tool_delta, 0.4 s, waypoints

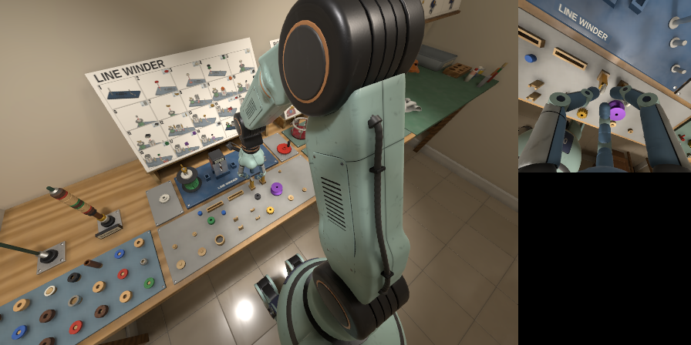R -28 579 421, 0 100 0, 84 0 54, 19, tips 0 -17 146, 15 9 146, -15 9 147. Base. Camera 669, 0 80 60, 100 0 0

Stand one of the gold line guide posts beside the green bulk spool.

R500499524500500500500t500499500i500500500m500500500
